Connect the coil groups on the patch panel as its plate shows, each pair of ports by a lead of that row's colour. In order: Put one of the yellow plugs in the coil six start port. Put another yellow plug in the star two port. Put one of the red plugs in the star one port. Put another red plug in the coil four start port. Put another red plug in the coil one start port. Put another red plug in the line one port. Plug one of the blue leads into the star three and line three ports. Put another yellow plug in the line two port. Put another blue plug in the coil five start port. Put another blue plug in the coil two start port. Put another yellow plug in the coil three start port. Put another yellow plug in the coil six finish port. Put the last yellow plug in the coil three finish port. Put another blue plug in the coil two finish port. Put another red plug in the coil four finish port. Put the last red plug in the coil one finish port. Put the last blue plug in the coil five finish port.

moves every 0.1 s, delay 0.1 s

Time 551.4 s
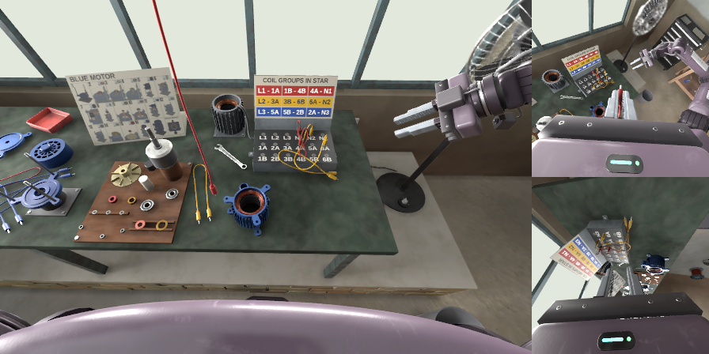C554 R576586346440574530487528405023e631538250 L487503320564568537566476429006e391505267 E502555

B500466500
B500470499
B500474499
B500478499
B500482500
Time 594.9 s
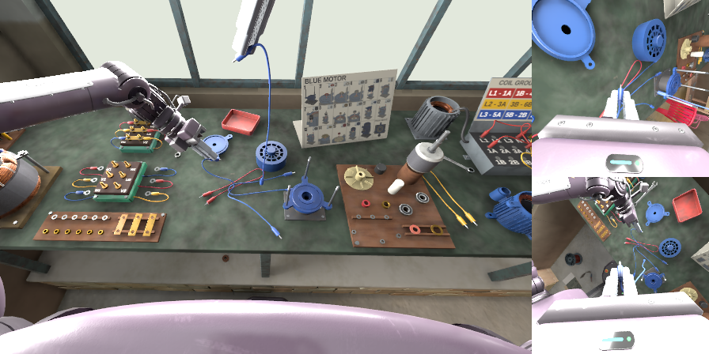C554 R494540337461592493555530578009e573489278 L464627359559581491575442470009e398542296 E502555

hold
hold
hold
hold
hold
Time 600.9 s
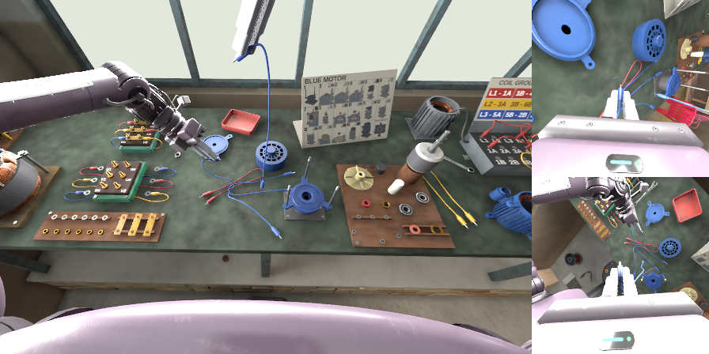C554 R494540337461592493555530578009e573489278 L464627359559581491575442470009e398542296 E502555

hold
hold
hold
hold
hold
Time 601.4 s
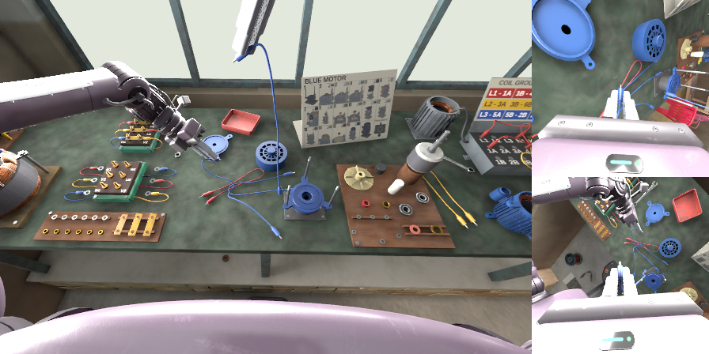C554 R494540337461592493555530578009e573489278 L464627359559581491575442470009e398542296 E502555

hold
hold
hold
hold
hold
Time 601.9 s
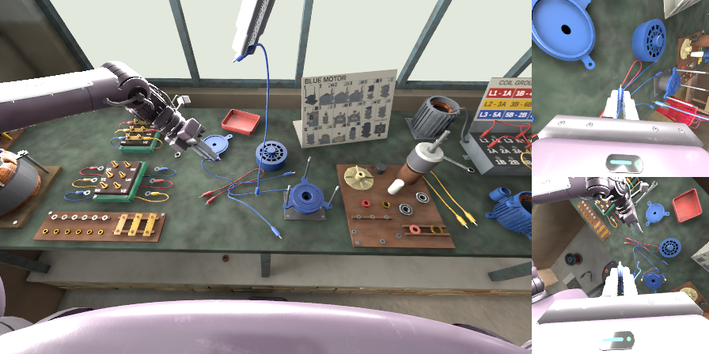C554 R494540337461592493555530578009e573489278 L464627359559581491575442470009e398542296 E502555

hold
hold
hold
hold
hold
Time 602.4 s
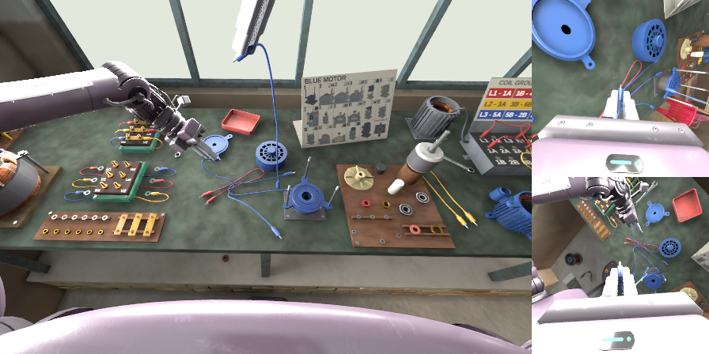C554 R494540337461592493555530578009e573489278 L464627359559581491575442470009e398542296 E502555

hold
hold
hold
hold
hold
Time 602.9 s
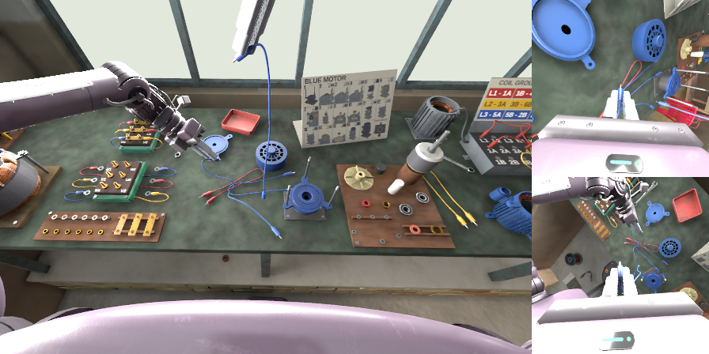C554 R494540337461592493555530578009e573489278 L464627359559581491575442470009e398542296 E502555

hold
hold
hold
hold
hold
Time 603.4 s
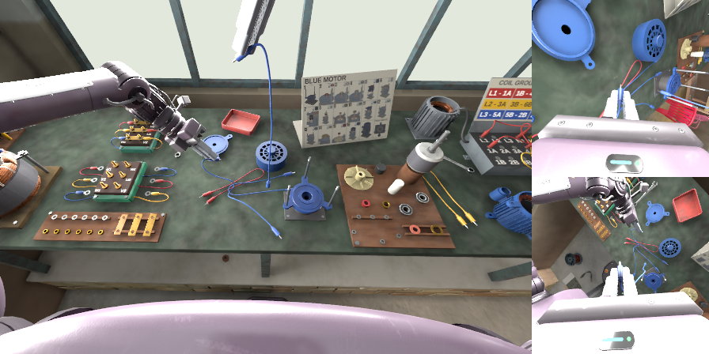C554 R494540337461592493555530578009e573489278 L464627359559581491575442470009e398542296 E502555

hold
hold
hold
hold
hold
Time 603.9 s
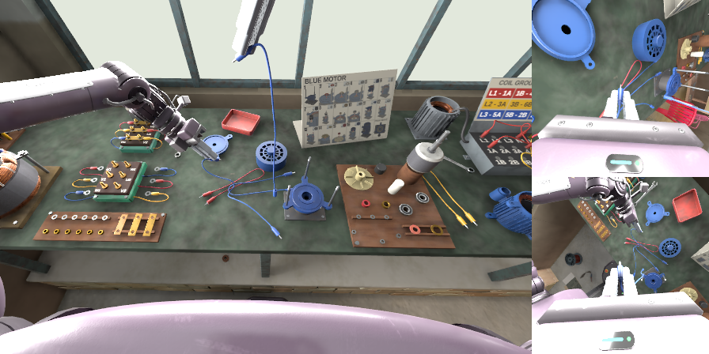C554 R494540337461592493555530578009e573489278 L464627359559581491575442470009e398542296 E502555

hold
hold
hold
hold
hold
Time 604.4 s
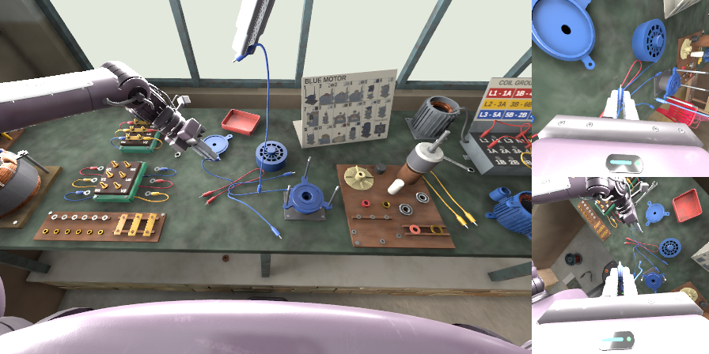C554 R494540337461592493555530578009e573489278 L464627359559581491575442470009e398542296 E502555

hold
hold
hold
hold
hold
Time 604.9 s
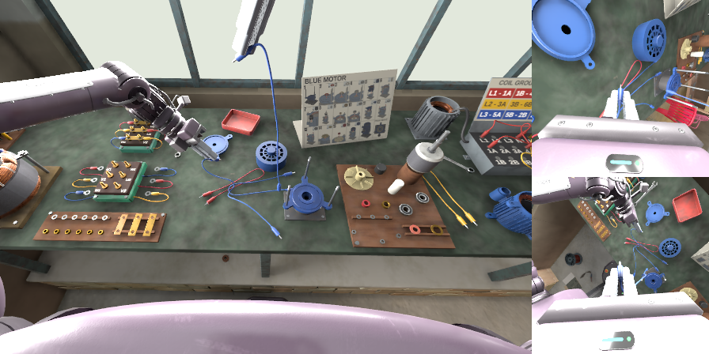C554 R494540337461592493555530578009e573489278 L464627359559581491575442470009e398542296 E502555

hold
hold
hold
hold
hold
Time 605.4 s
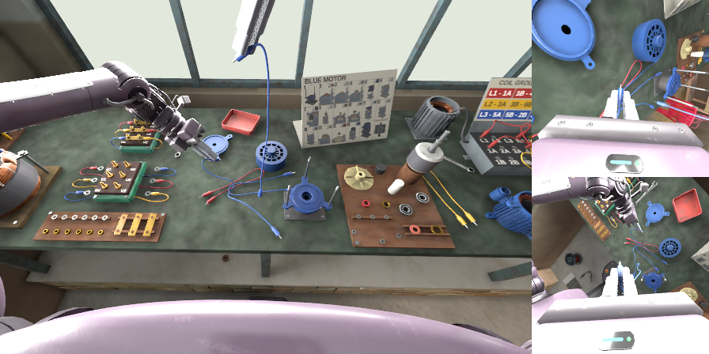C554 R494540337461592493555530578009e573489278 L464627359559581491575442470009e398542296 E502555

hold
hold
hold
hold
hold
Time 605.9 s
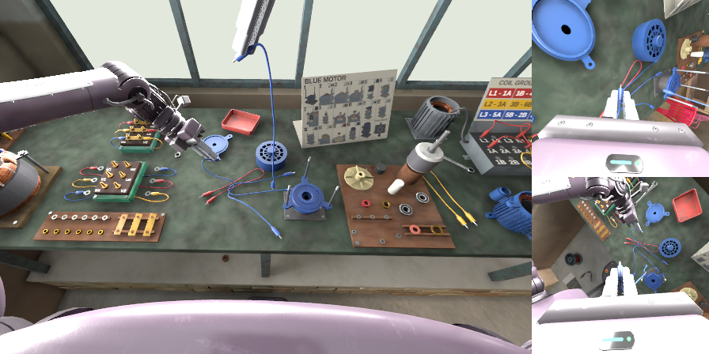C554 R494540337461592493555530578009e573489278 L464627359559581491575442470009e398542296 E502555

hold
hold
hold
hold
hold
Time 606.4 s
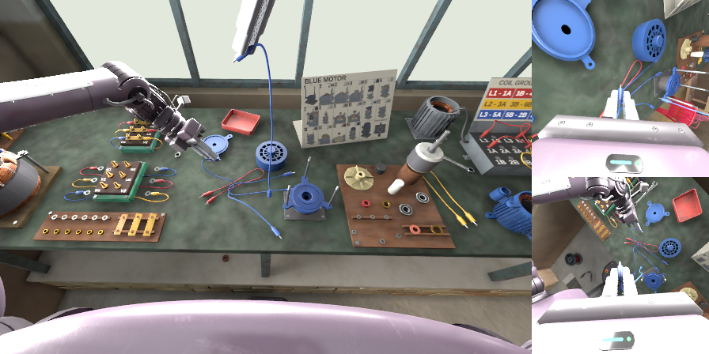C554 R494540337461592493555530578009e573489278 L464627359559581491575442470009e398542296 E502555

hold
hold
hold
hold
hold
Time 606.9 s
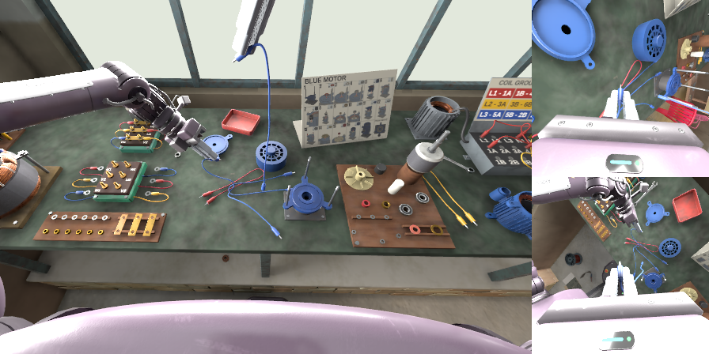C554 R494540337461592493555530578009e573489278 L464627359559581491575442470009e398542296 E502555

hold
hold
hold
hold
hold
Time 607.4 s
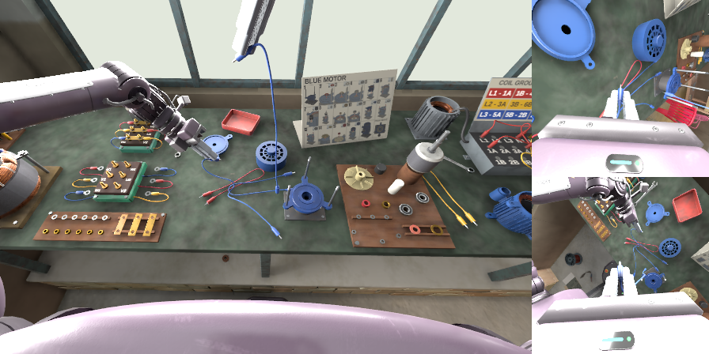C554 R494540337461592493555530578009e573489278 L464627359559581491575442470009e398542296 E502555

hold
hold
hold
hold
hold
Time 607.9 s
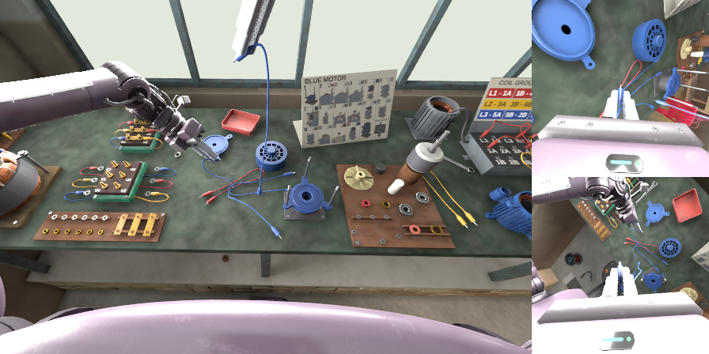C554 R494540337461592493555530578009e573489278 L464627359559581491575442470009e398542296 E502555

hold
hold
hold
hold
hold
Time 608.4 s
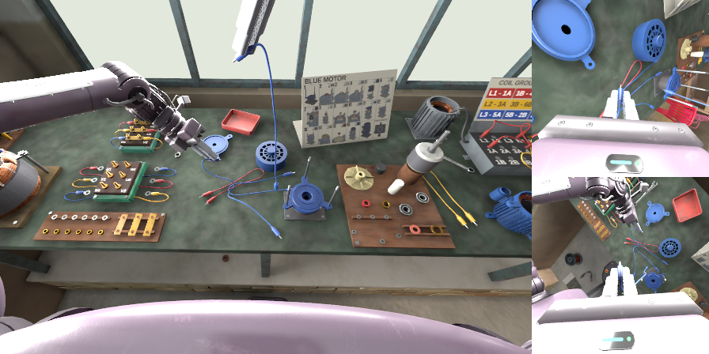C554 R494540337461592493555530578009e573489278 L464627359559581491575442470009e398542296 E502555

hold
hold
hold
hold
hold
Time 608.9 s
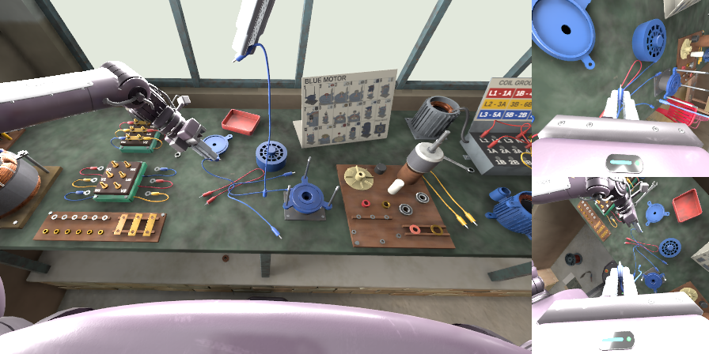C554 R494540337461592493555530578009e573489278 L464627359559581491575442470009e398542296 E502555

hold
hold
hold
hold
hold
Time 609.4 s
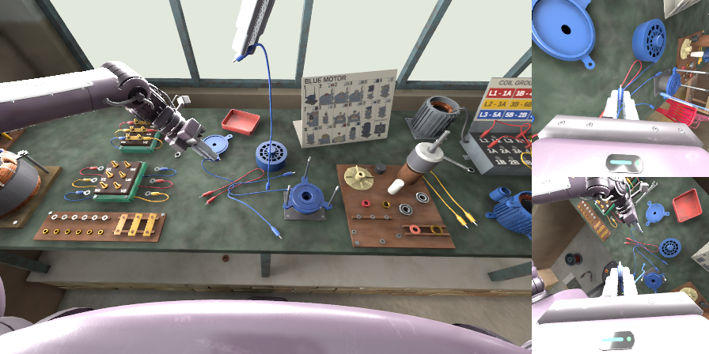C554 R494540337461592493555530578009e573489278 L464627359559581491575442470009e398542296 E502555

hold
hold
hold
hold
R501493498500502500500 L501494498500497501500
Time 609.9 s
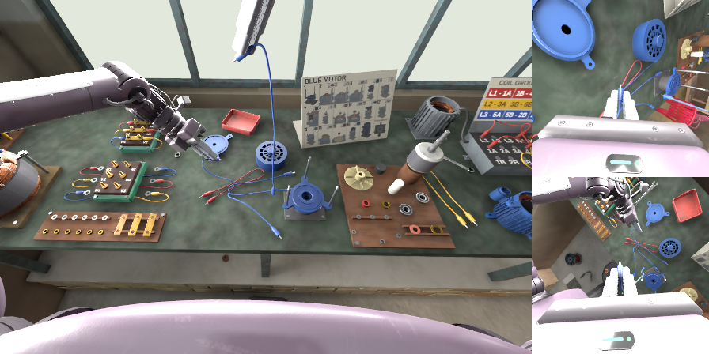C554 R494540337461592493555530578009e573489278 L464627359559581491575442470009e398542296 E502555

R502485499501505500500 L502486498499494501500
R504473498501508500500 L503475497499491502500
R506464498501510499500 L504467496498488502500
R508458499501513499500 L505462495498485502500
R510458500501515500500 L505461495498484502500
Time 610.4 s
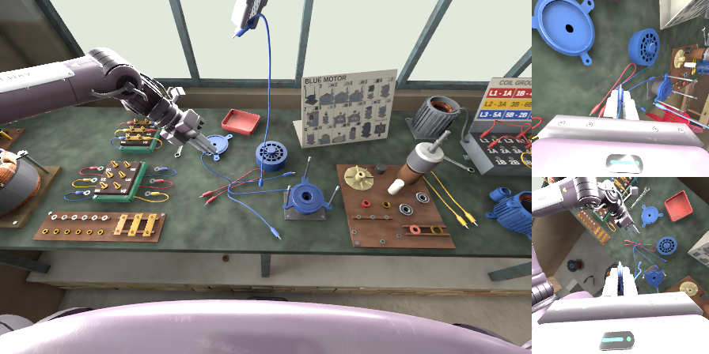C554 R495529337461592498564529571009e571486273 L465618358557582497580443481009e393539291 E502555

R517461501501518501500 L505460496498484502500e492488488
R525466502501520501500 L505460496497484501500e495487490
R533473503501522502500 L505460496497484500500
R538481504502523503500 L506460496498484500500
R542489504502523504500 L505460496499484500500
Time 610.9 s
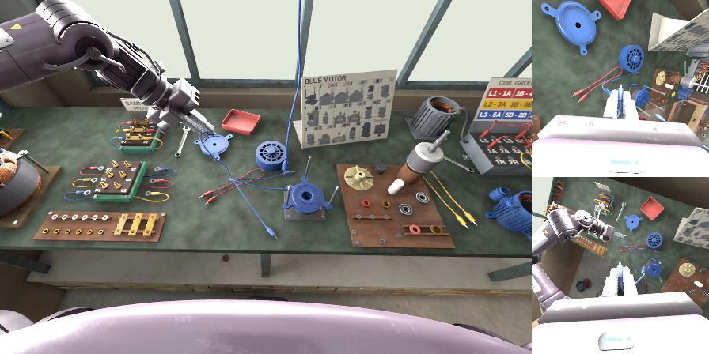C554 R506510339461591514584529546009e569480263 L467596356554583511583445509009e389534284 E502555

R543494504502522504500 L505460495499484499500
R542497504502521505500 L506460495498485499500
R538498503501519505500 L505460496498485498500
R533498503501516505500 L505460496499486498500e502487496
R528498502502514505500 L505460495499487498500e503485496
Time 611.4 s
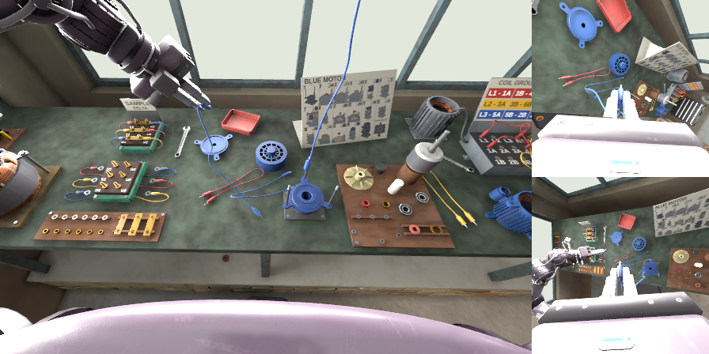C554 R528506342463587532593536510009e586483258 L469574355550583525575444535009e387529280 E502555

R523498501501511504500 L505460494499489498500
R518498501501508503500 L506460495500489498500
R511499501501506502500 L506460496500490497500
R507499500 L505461496499491497500
R503499499500501501500 L504465495499492498500e509479496
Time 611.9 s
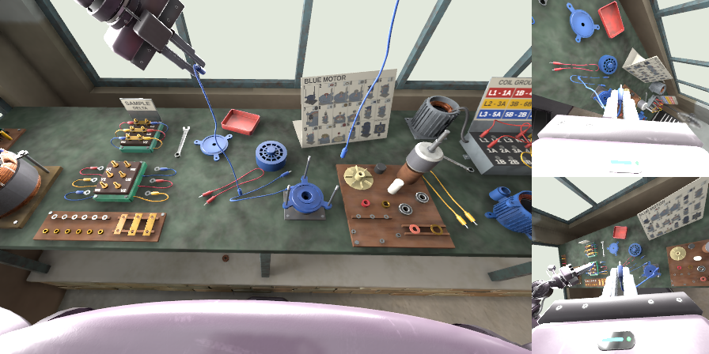C554 R539505343464583542590543493009e595487255 L472552353548581535563441551009e389521279 E502555

L504469495500493498500e508478493
L503477496501495499500e506485495
L502487497500497499500e504491498
L501495499e502496499
hold
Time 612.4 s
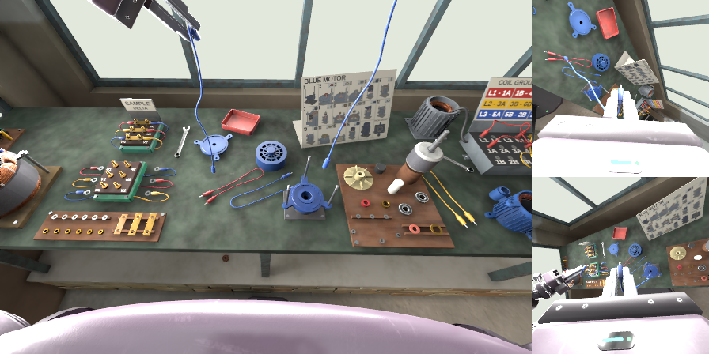C554 R540505343463583542590544492009e595487255 L474539351546580540555440558009e392513276 E502555

hold
hold
L500499498
hold
R500499498
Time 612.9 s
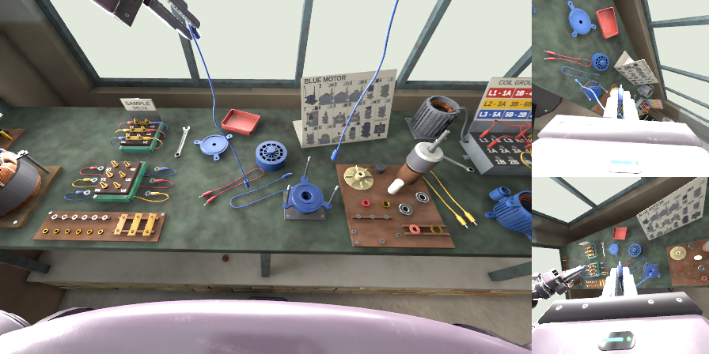C554 R540505343463583542590544492009e595487255 L474538351546579540554440558009e392512276 E502555

hold
hold
L500499498
hold
hold
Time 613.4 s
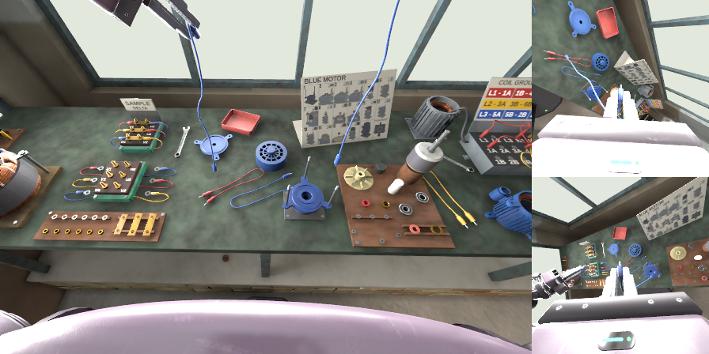C554 R540505343463583542590544492009e595487255 L473538351546579540554440558009e392512276 E502555

L500499499
hold
hold
hold
hold
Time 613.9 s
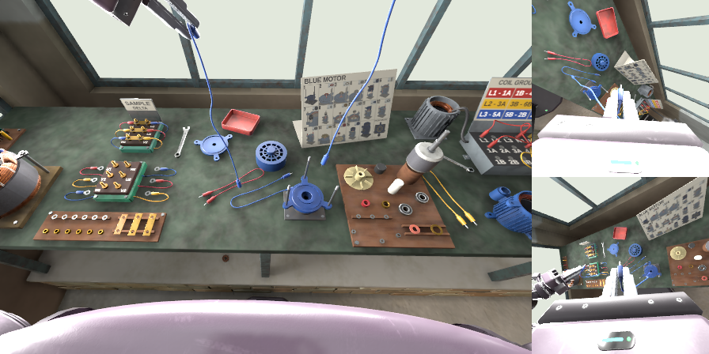C554 R540505343463583542590544492009e595487255 L473538351546579540554440558009e392512276 E502555

hold
hold
hold
hold
hold
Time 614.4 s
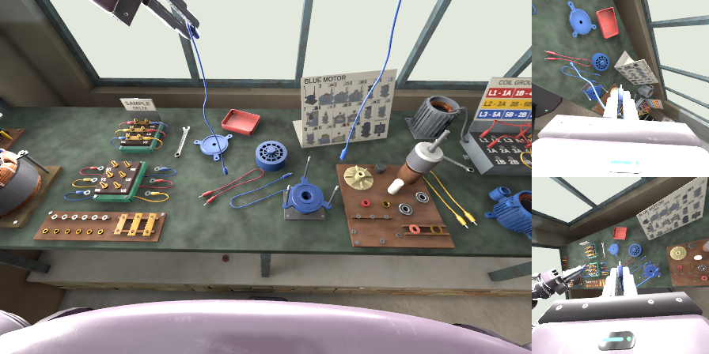C554 R540505343463583542590544492009e595487255 L473538351546579540554440558009e392512276 E502555

hold
hold
hold
hold
hold
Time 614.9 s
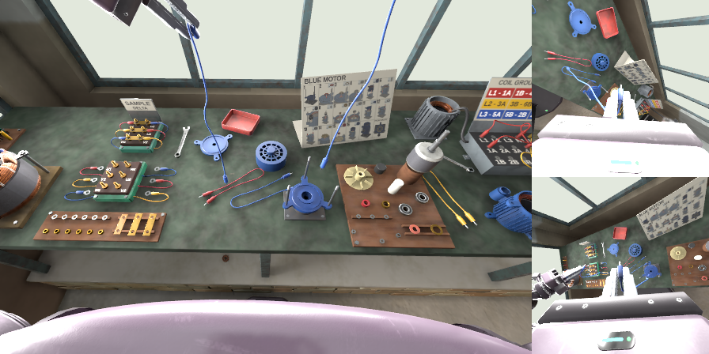C554 R540505343463583542590544492009e595487255 L473538351546579540554440558009e392512276 E502555

hold
hold
hold
hold
L501490497500499500500e503493497
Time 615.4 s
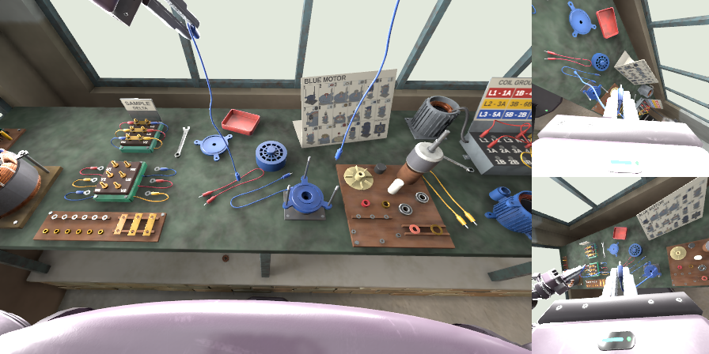C554 R540505343463583542590544492009e595487255 L473538351546579540554440558009e392512276 E502555

L502479495500498500500e507485494
L504467493501497499500e511481494
L506460491500497499500e514477492
L505456491500496499500e517474489
L505456491500496499500e518476491
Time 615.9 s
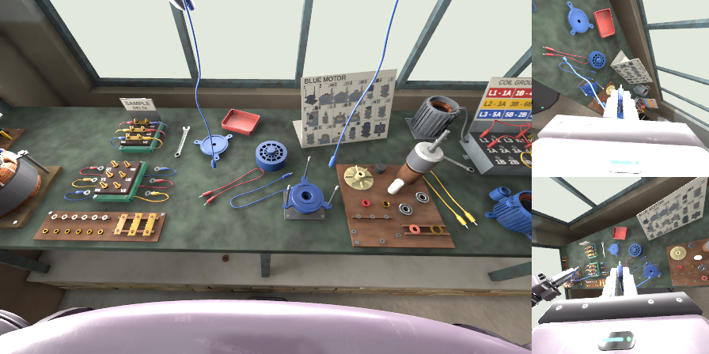C554 R540505343463583542590544492009e595487255 L475525349545579541551439560009e396505272 E502555

L505460492500496499500e518479492
L504466493500497498500e517480489
L502476495500498499500e513486490
L501485496
L501493498501499500500
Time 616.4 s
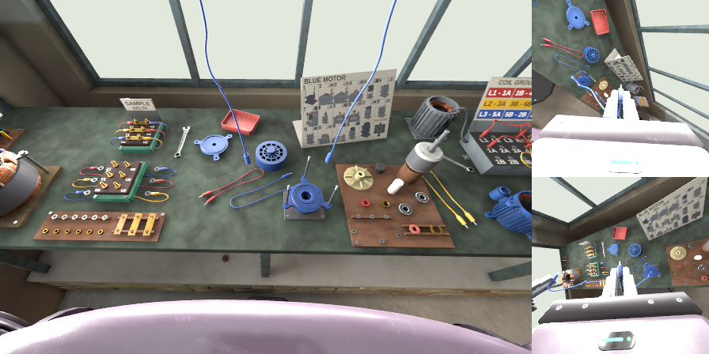C554 R540505343463583542590544492009e595487255 L477506345545578544546438563009e405493266 E502555

L500498499
hold
hold
hold
hold
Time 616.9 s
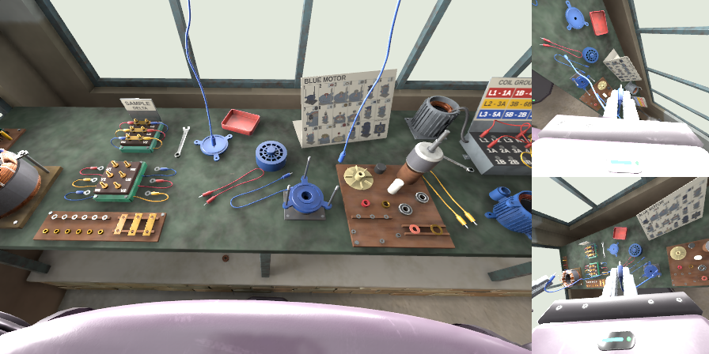C554 R540505343463583542590544492009e595487255 L477504345544578545546437563009e405492266 E502555

hold
hold
B500499500
B500496500
B500491500
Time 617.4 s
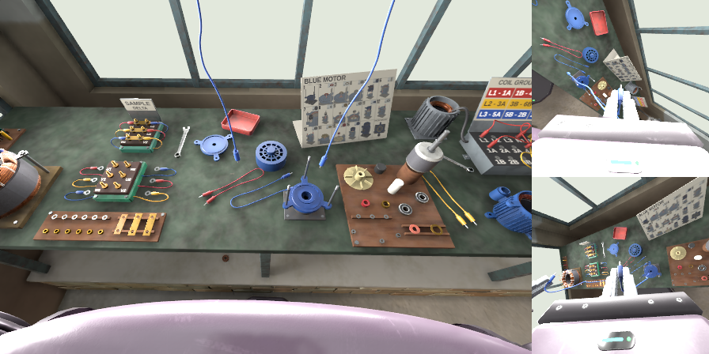C554 R540505343463583542590544492009e595487255 L477504345544578545546437563009e405492266 E502555

B501486500
B501481500
B501476500
B501471499
B501467499
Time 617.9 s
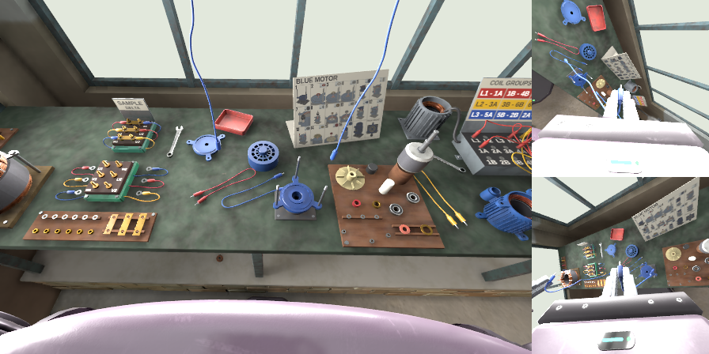C554 R540505343464583542590543492009e596487255 L477504345544577545546437563009e406492266 E502555

B501462500
B501458500
B501454500
B501451499
B502447500
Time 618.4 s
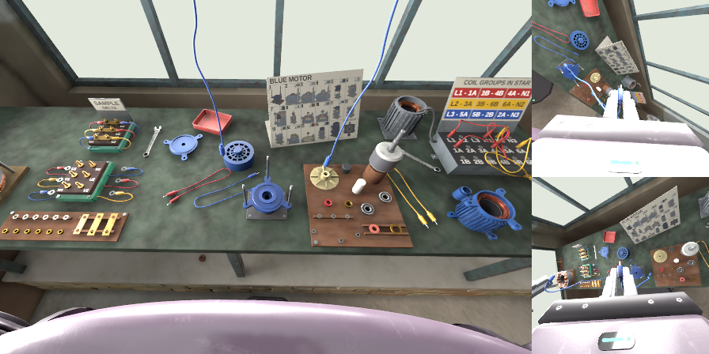C554 R540505343464583542590543492009e596487255 L477504345544577545545437563009e406492266 E502555

B502444500
B502441500
B502439499
B502437499
B502435499
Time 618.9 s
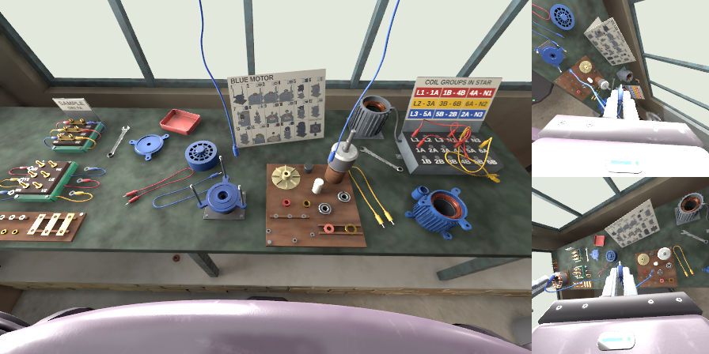C554 R540505343463583542590543492009e595487255 L477504345544578545546437563009e406492266 E502555

B502433500
B502432500
B502432499
B502432499
B502432500
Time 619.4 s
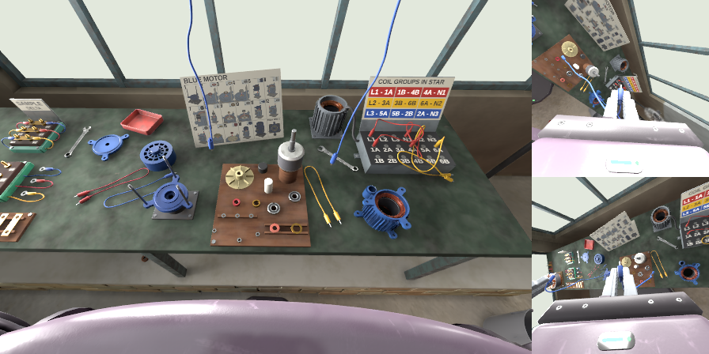C554 R540505343463583542590544492009e595487255 L477504345544578545546437563009e405492266 E502555

B502432500
B502432499
B502434499
B502436500
B502438500
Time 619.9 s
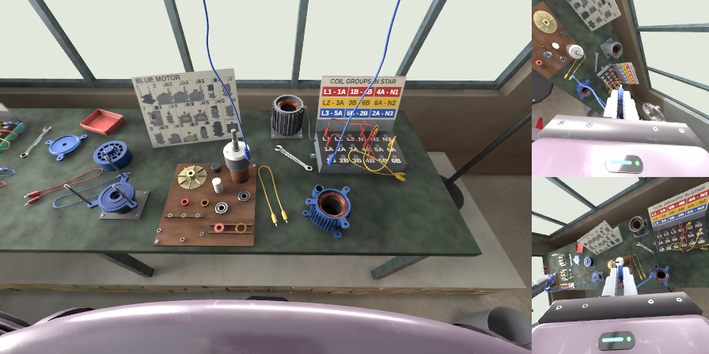C554 R540505343463583542590544492009e598487255 L477504345544578545546437563009e408492266 E502555

B502440499
B502442499
B502446500
B502449500
B501452499
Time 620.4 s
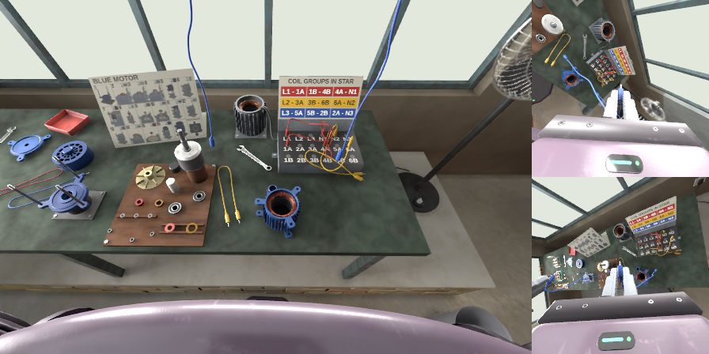C554 R540505343463583542590544492009e595487255 L477504345544578545546437563009e405492266 E502555

B501456500
B501461500
B501465500
B501469500
B501474500
